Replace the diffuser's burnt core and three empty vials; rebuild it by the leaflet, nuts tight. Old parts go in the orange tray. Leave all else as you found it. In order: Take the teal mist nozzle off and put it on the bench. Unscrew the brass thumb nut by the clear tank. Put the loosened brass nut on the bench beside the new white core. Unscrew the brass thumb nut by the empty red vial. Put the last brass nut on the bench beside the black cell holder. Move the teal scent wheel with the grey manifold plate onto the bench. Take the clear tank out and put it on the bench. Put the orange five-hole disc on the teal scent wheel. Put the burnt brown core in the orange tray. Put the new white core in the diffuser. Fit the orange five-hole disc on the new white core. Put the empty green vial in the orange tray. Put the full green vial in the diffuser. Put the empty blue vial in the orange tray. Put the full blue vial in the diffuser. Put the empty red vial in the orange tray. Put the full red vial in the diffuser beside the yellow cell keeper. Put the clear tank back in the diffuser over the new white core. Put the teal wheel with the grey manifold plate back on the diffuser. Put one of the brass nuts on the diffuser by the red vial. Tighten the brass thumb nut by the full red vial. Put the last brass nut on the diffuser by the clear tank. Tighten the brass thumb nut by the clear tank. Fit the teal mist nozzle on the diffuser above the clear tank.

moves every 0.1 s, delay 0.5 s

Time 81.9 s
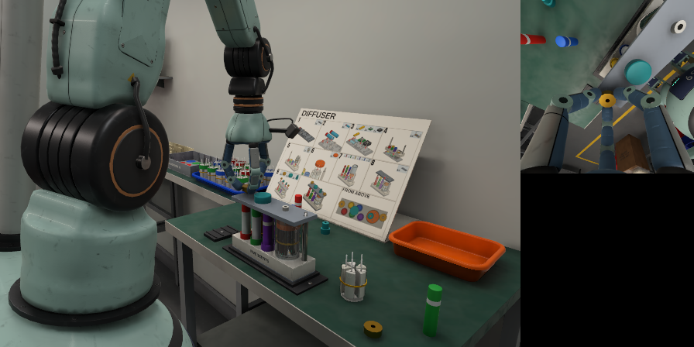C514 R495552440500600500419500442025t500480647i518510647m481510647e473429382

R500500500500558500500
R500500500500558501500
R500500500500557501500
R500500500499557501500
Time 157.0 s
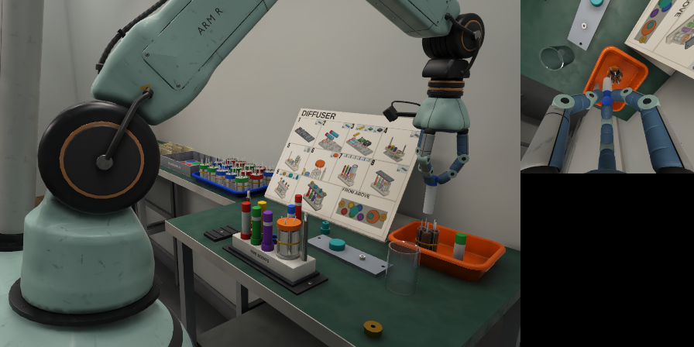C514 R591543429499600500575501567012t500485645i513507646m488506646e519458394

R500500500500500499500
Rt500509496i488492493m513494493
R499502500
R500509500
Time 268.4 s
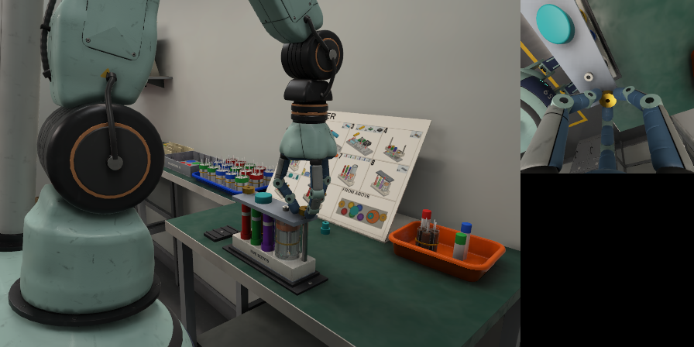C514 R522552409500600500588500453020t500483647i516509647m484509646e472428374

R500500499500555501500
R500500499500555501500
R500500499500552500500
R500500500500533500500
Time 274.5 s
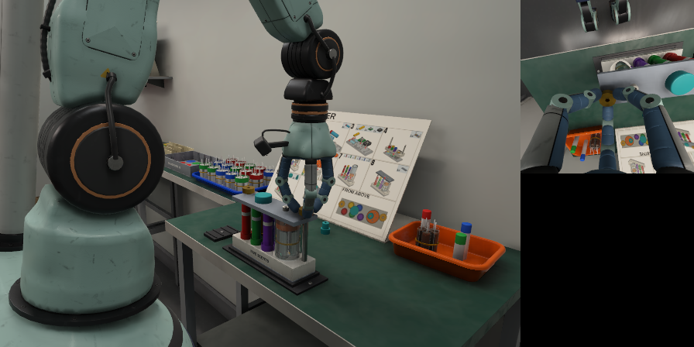C514 R522552408500600500519500598020t500482646i516509646m485510647e472428374

R500500500500556501500
R500500500500556500500i486494492m513489492
R500500500500555500500
R500500500501555500500
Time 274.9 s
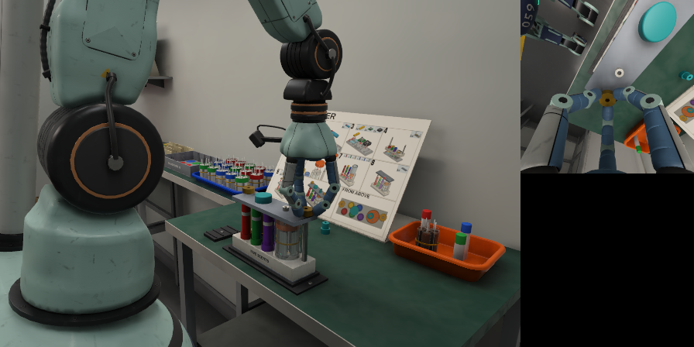C514 R522552409500600500585500553020t500482646i516509646m485510647e472427373

R500500499501555500500
R500500499500555500500
R500500500500556500500
R500500500500556500500
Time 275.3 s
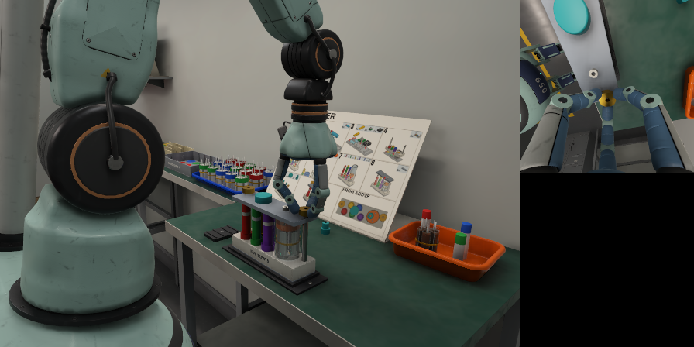C514 R522552409500600499596500471020t500482646i516509646m484509647e472428374

R500500500500555500500
R500500500500555500500i487494494m514491493
R500500500500555500500
R500500500500552500500
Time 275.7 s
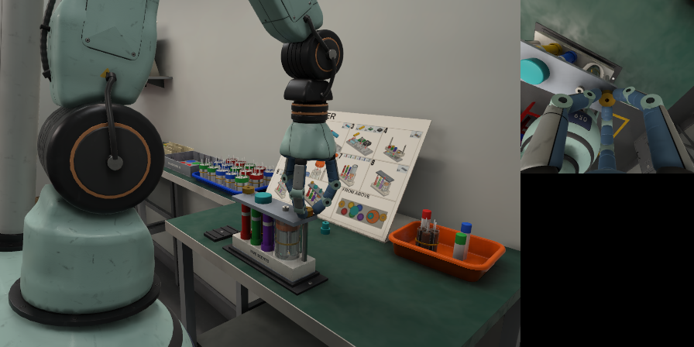C514 R522552409500600500543500410020t500482646i515509646m484509647e472428374

R500500500500533500500
hold
Rt500510496i490494495m513492494
Rt500508497i492495496m511494495
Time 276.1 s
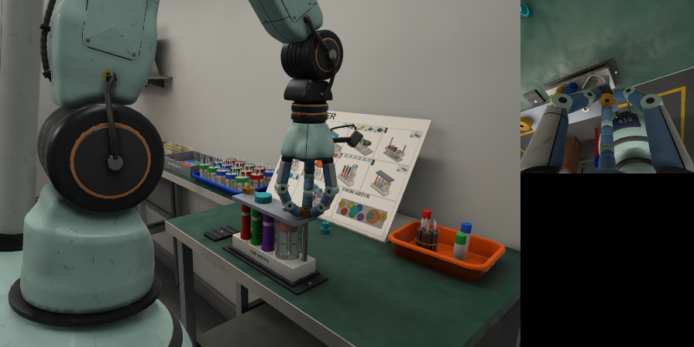C514 R522552409500600500463500407020t500482646i515509646m484509647e472428374

Rt500506497i494496497m508495496
R500500500500497500500t500502499i498499499m503498499
R500500500500491500500t500499500i501501500m499500500
R500500500500473500500t500497500i502502500m497501500
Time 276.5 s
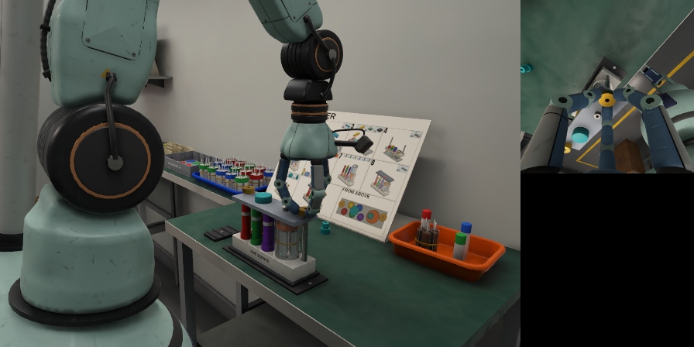C514 R522552409500600500430500429020t500482646i515509646m484509647e472428374

R500500500500455500500t500495500i504502500m496503500
R500500500500446500500t500495500i505502500m495504499
R500500500500444500500t500497500i503501500m497502499
R500500500500445499500
R500500500500445499500
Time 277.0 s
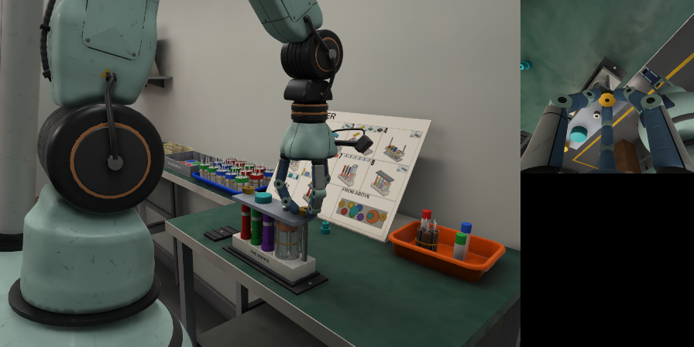C514 R522552409500600500438500421023t500481647i517511646m482509647e472428374

R500500500500444500500
R500500500500445500500m501500500
R500500500500445500500
R500500499500444500500
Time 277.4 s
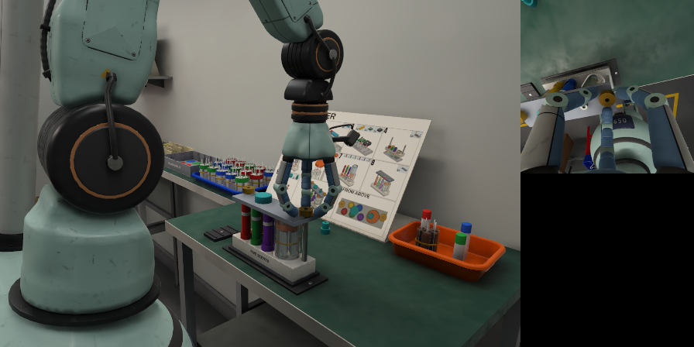C514 R522552409500600500514500401033t500476647i521512646m478512646e472428374

R500501500500445500500
R500501500500445499500
R500500500500444499500
R500499500500444500500
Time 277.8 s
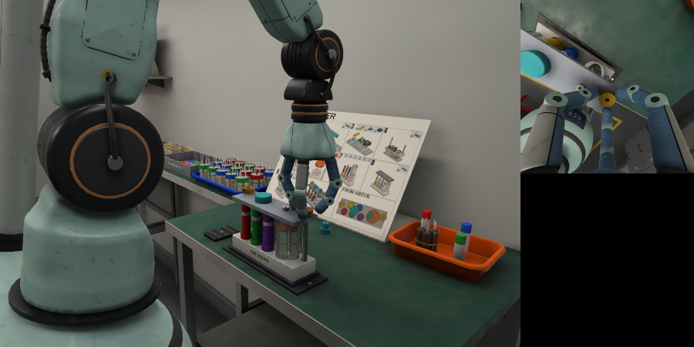C514 R522552409500600500583500444033t500476647i521512646m478512646e472428374

R500500500499445500500
R500500500499445499500
R500500500500445500500
R500500500500445500500
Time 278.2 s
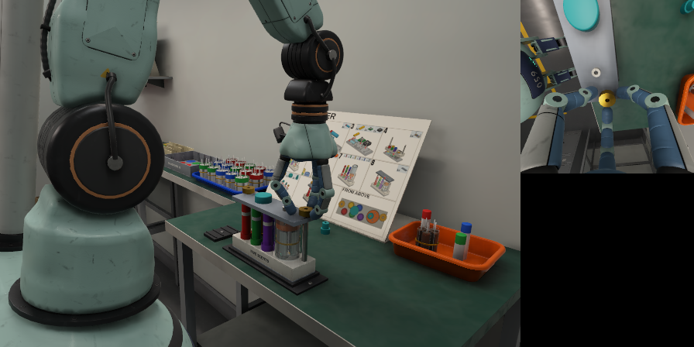C514 R522552409500600500597500524032t500476647i521512646m479512646e472428374

R500500500500444500500
R500500500500444500500
R500500500500445499500
R500500500500444499500
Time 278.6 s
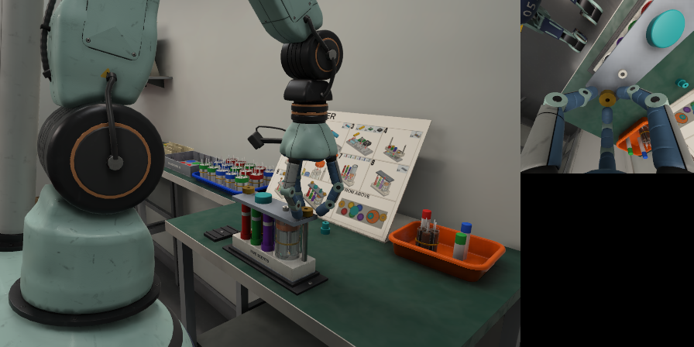C514 R522552409500600500548500588032t500476647i521512646m479512646e472428374

R500500500500445500500
R500500500500445500500
R500500500500445499500
R500500500500444499500
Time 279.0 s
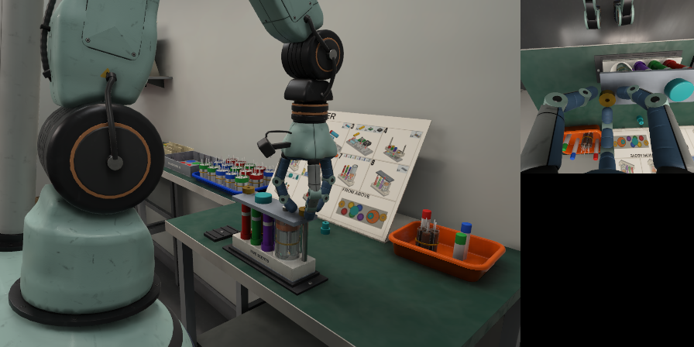C514 R522552409500600500466500594032t500476647i521512646m479512646e472428374

R500500500499444499500
R500500500500448500500
R500500500500468500500
R500500500500489500500
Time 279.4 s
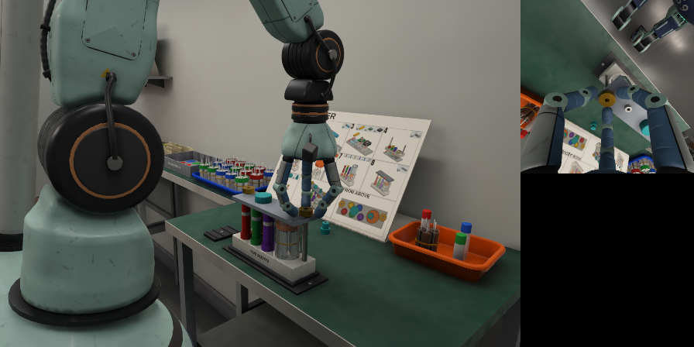C514 R522552409500600500408499539032t500476647i521512646m479512646e472428374

R500500500500498500500
hold
hold
R500500500500503500500t500505500i497498500m504498500
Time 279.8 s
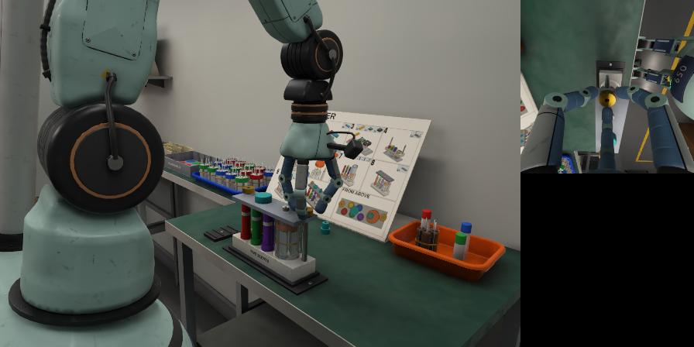C514 R522552409500600500407500463032t500476647i521512646m479512646e472428374

R500500500500509500500
R500499500500526500500t500505500i496498500m504498500
R500499500500544500500t500505500i496498500m504498500
R499500500500552500500t500501500i496498500m501499500
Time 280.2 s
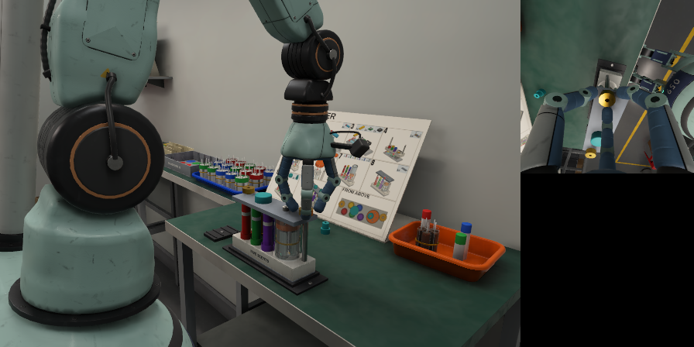C514 R522552409500600500409500459032t500476647i521512646m479512646e472428374

R499501500500552500500t500501499i499499499
R500500500500553500500t500505497i495497497m506496497
R500500500500552501500t500510495i490495494m511493494
R500500500500546501500t500512495i487494494m513491493
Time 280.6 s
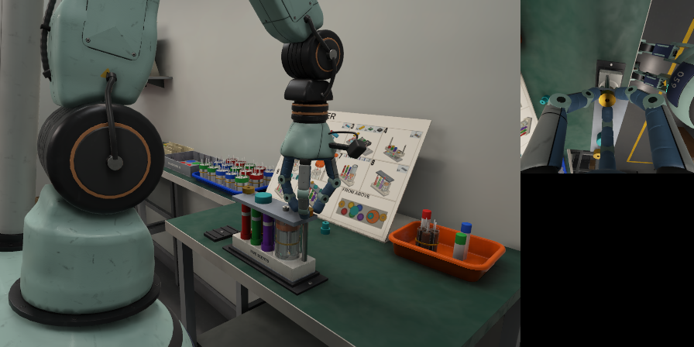C514 R522552409500600500401500486024t500480647i518510646m482511647e472428374

R500500500500541500500
R500499500500537500500
R500499500500536500500
R500500500500536500500
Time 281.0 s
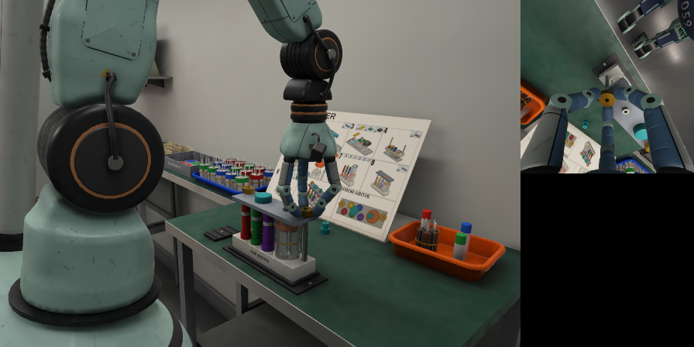C514 R522552409500600500420500561022t500481646i517509646m484510646e472428374

R500499500501536500500
R500499500501536500500
R500500500500537500500
R500500500500536501500
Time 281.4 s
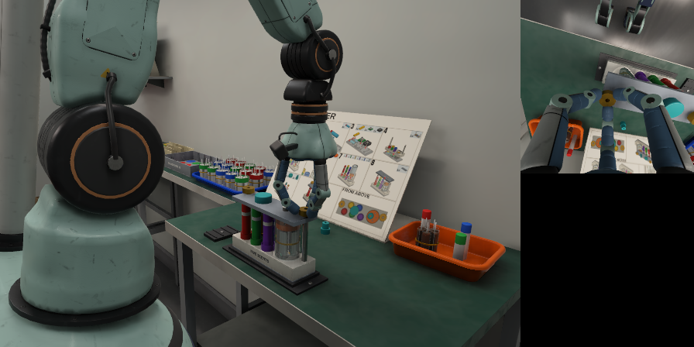C514 R522552408500600500469500595020t500482646i516509646m484510646e472428374

R500499500500536501500
R500499500500536500500
R500499500500536500500
R500499500500536500500
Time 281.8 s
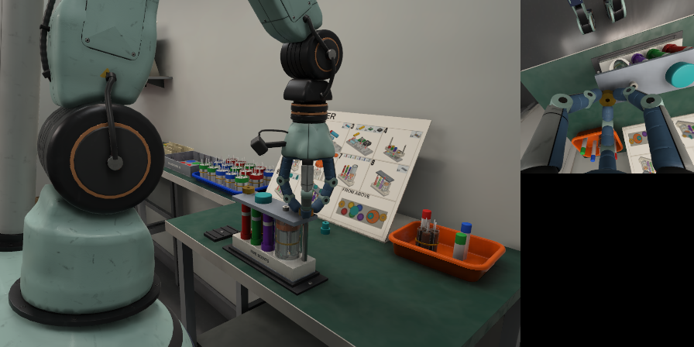C514 R522552408500600500524500597020t500483646i516509646m484510646e472428374

R500500500500536500500
R500499500500536500500
R500499499500536500500
R500499500500537500500
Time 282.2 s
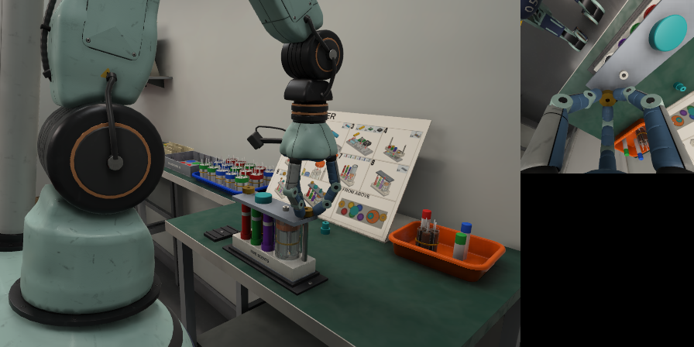C514 R522552409500600500571500571020t500483646i516509646m484510646e472428374

R500499500501537500500
R500500499501536500500
R500499499500536500500
R500499500500537501500i486495493
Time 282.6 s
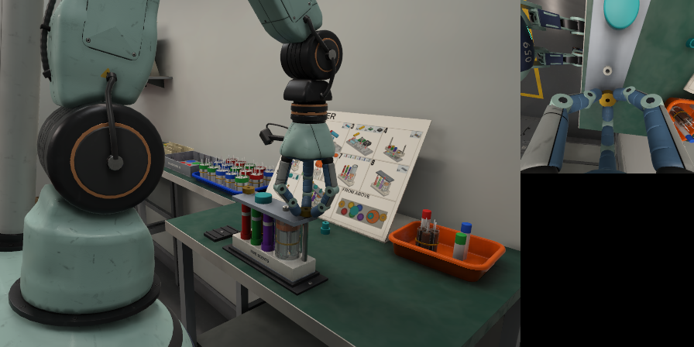C514 R522552409500600500597500524020t500482646i516509646m484510646e472428374

R500499500500537500500m510490494
R500499499500537500500
R500499500500536500500
R500499500500536500500
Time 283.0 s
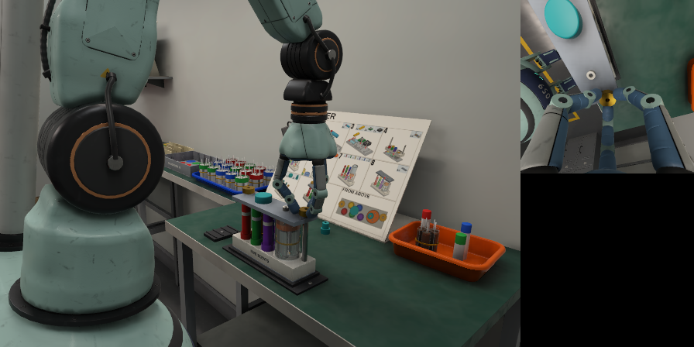C514 R522552408500600500595500470020t500482646i517509646m485510646e472427374

R500500499500535500500i485498493m509488493
R500500499500527500500
R500499500500517500500
R500499500500513500500i484500494m507487494
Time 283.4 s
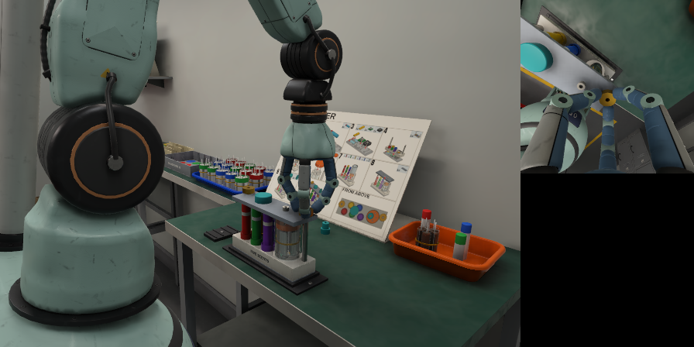C514 R522552409500600500565500424020t500482646i517508646m485511646e472428374

R500500500500512500500
R500500499500512500500
R500500500500498500500
hold
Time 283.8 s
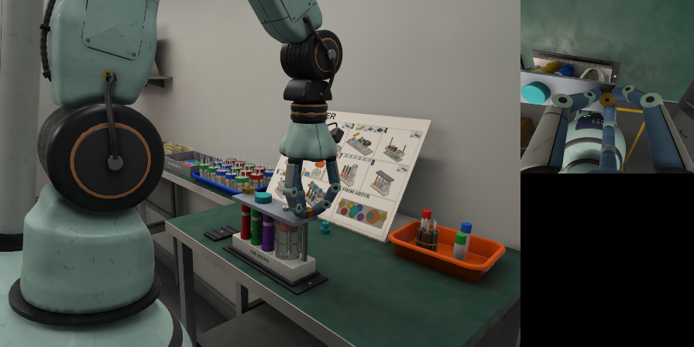C514 R522552409500600500526500404020t500482646i517507645m486511646e472428374

Ri484500494m507486494
hold
hold
Rt500508497i489498496m508492496
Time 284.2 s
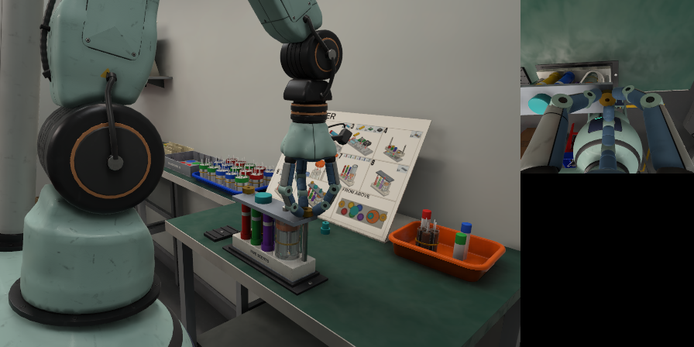C514 R522552409500600500511500401020t500482646i517507646m486511646e472428374

Rt500503499i496499499m503497499
Rt500499500i501500500m499501500
Rt500497500i503501500m497502500
R500500500t500496500i503502500m496502500
hold
Rt500497500
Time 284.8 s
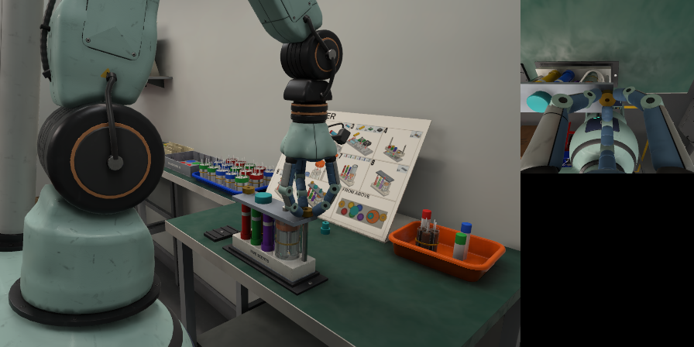C514 R522552409500600500518500402021t500482647i516509646m484510646e472428374

Ri501501500
R500498500i501501500m499500500
R500490500t500499500i501501500m499500500
R501482503i501501500
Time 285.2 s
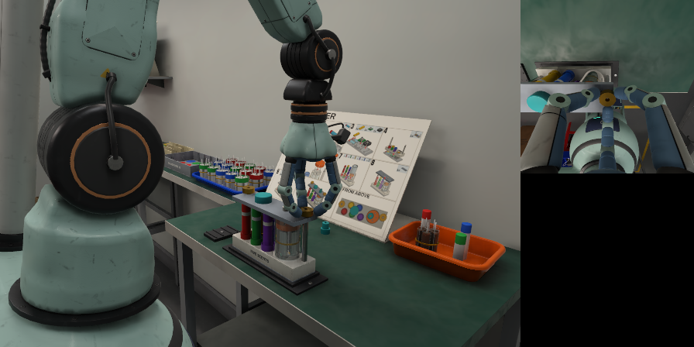C514 R522552409500600500517500401029t500478647i520510646m481512646e472428374

R507486519
R513497536
R518511548500499500500
R520521553
R520525554501499500500
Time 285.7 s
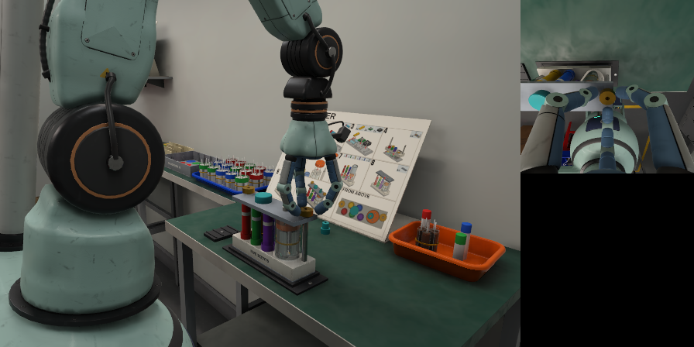C514 R522549409500600500517500401031t500476647i521511646m480512646e469427372

R520526554501499500500
R520526555501499500500
R519527553
R517530546
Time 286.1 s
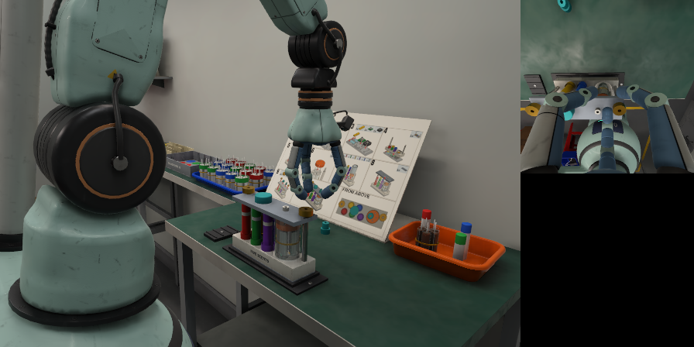C514 R528550425500600499518499402032t500476647i521512646m479512646e481431383

R513533535
R508530519
R503523507
R500512501
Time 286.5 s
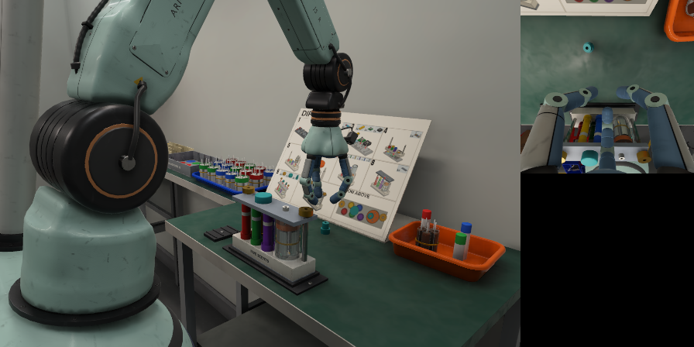C514 R536561449500600499519499402032t500476647i521512646m479512646e494444401

hold
hold
R500499500500499500500
hold
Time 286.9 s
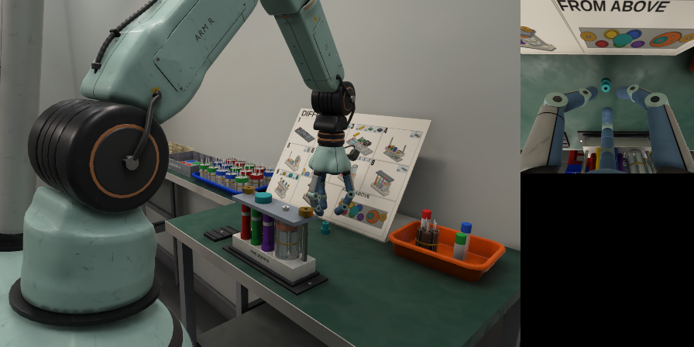C514 R540574461500600499519499402032t500476647i521512646m479512646e500454411

R500500500
R500501499
R500506499
R500512500
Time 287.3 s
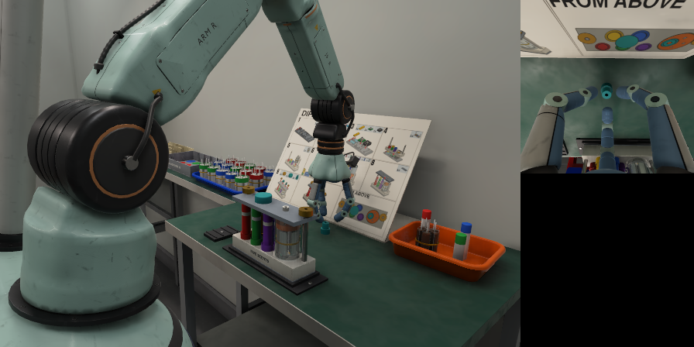C514 R540576461500600500519500402032t500476647i521512646m479512646e501454411

R499513500
R499511500
R499507500
hold
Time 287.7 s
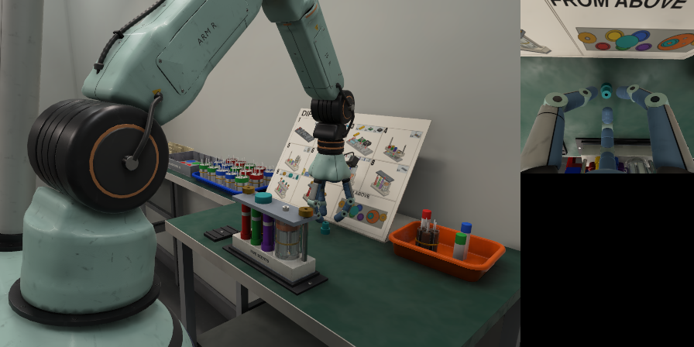C514 R540577461500600500520500402032t500476647i521512646m479512646e501454412

hold
hold
Rt500505500i496498500m504497500
hold
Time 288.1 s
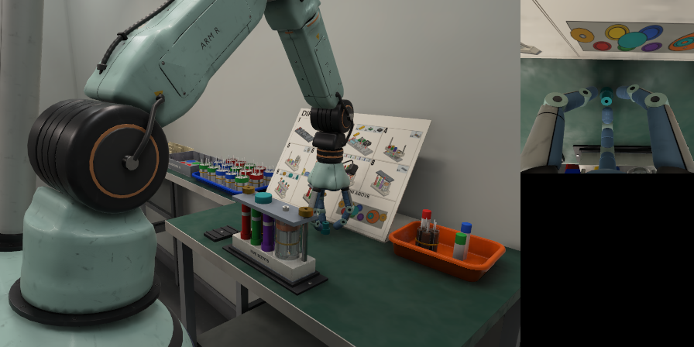C514 R540581461500600500520500402032t500476647i521512646m479512646e502457413

Rt500505500i496498500
Rt500505500i496498500m504498500
Rt500505500i496498500m504498500
Rt500505500i496498500m504498500
Rt500505500i496498500m504498500
Rt500505500i496498500m504498500
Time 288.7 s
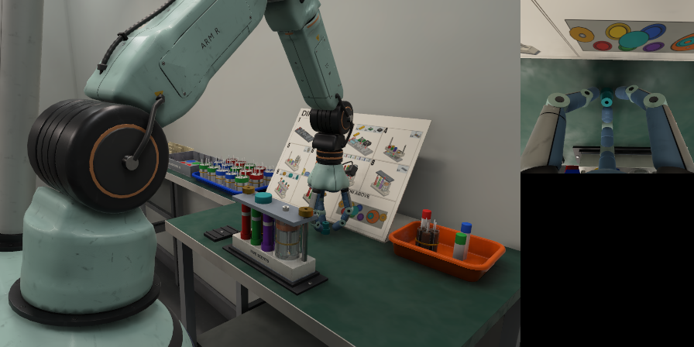C514 R540581461500600500520500402025t500480647i518510646m482510646e502457413

Rt500501500i496498500m500499500
Rt500504497i495497497m505497497
Rt500510494i488493492m513492492
Rt500516492i482490488m519489488
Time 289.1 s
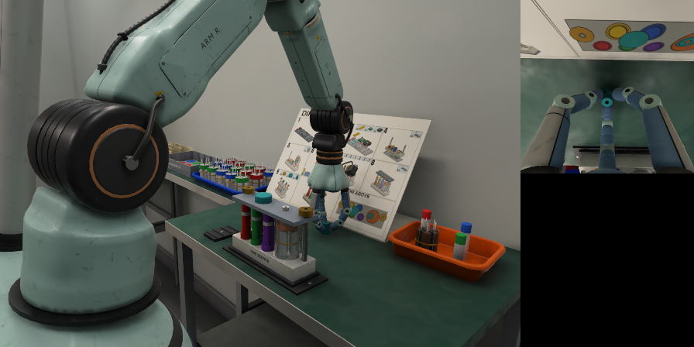C514 R540581461500600500520500402015t500486647i514508647m486508647e502457413

R500495499t500512494i486492492m516491491
R498485496
R493475487500499500500i487492492
R485469474500498500500
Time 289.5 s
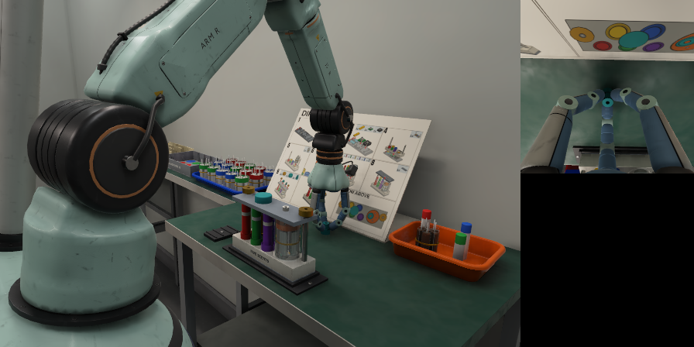C514 R540581461500600500520500402011t500487647i512507647m487507647e502457413

R478466464500497500500i486492491m517490490
R475463459500496500500t500513493i484491490m518489488
R474462456500495500500t500515492i482490488m520488486
R473462455499496501500t500515491i481489487m521487485
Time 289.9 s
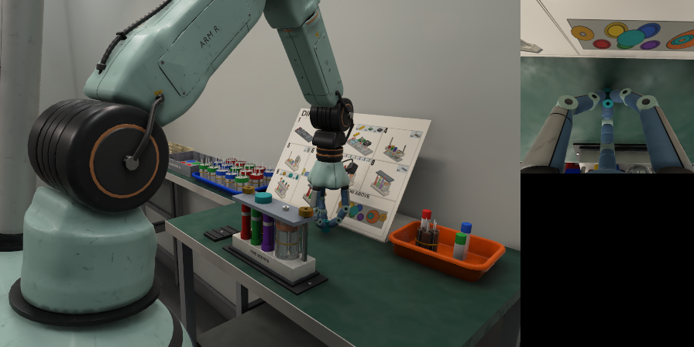C514 R539577460500600500520500402009t500489646i511507646m488507646e500452410

R473462456499496501500m521487486
R474462457499496501500
R476469458499496501500
R478481462499496500500
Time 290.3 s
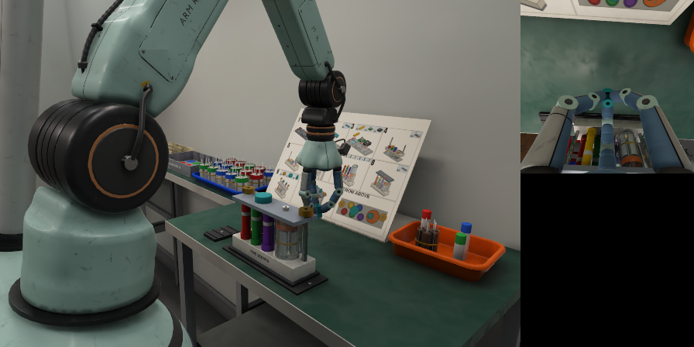C514 R530562444501600501525501403009t500489646i511506646m488507646e487437393

R483496472499497500500
R492510488
R499514498
R501508500499500501500
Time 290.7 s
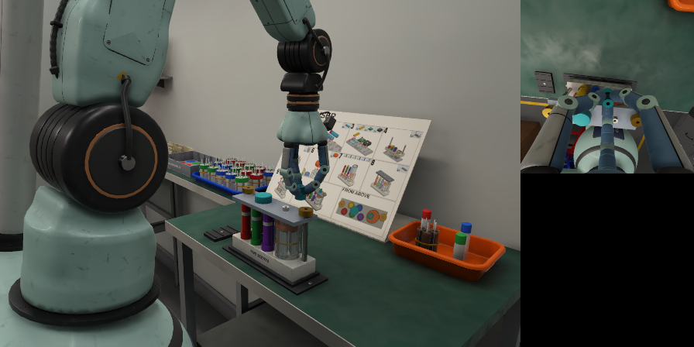C514 R519546425501600501531501405009t500489646i511506646m488507646e470427373

hold
hold
Rt500515492i480490487
R501501501498500500500
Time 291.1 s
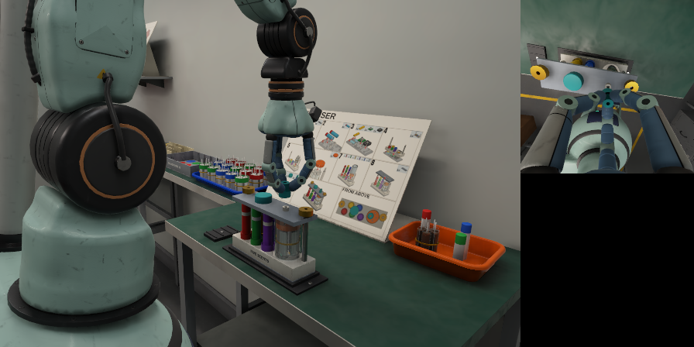C514 R513545415501600501534501406009t500489646i511506646m488507646e466426369

R501503502496500500500
R501505502496500499500
R500505502497500499500
R500505501498500500500
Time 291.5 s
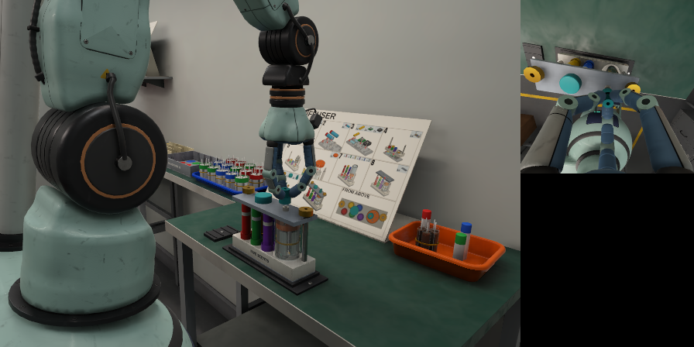C514 R513546415500600500534500406009t500489646i511506646m488507646e467426369

R500505500
R500505500
R500506500
R500507500
